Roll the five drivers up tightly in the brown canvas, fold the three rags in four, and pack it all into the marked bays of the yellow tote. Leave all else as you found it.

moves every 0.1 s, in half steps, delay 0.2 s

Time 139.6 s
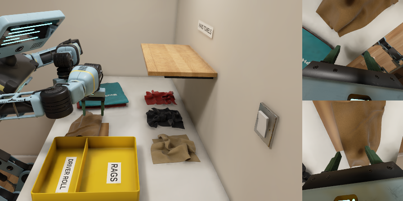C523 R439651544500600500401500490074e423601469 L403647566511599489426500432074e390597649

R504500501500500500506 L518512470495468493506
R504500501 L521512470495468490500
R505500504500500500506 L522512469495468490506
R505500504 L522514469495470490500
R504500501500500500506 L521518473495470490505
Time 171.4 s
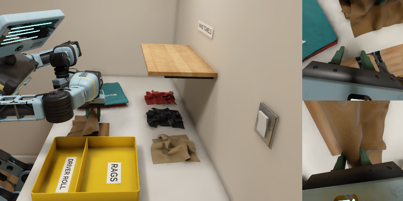C523 R438660545501600500401501490038e423605469 L402647573518598492459500409050e387600654

R500500500500500500500
hold
hold
hold
R500498500
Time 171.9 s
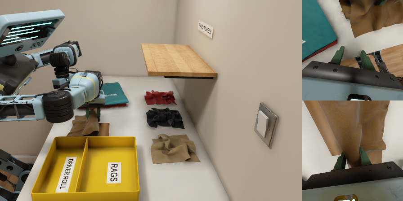C523 R439660545500600499401500490038e423605470 L402647573518598492459500409050e387600654

R502496501
R502494501
R500494500500500500496
R500492500
R503492500500500500496
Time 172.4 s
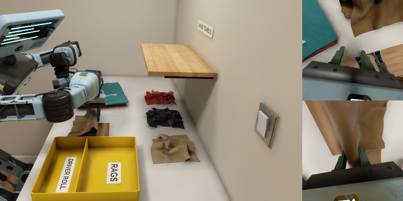C523 R439659545500600499401500490034e423605470 L402647573518598492459500409050e387600654

R503494500
R500494500501500498496
R500494500
R500494500500500500496
hold
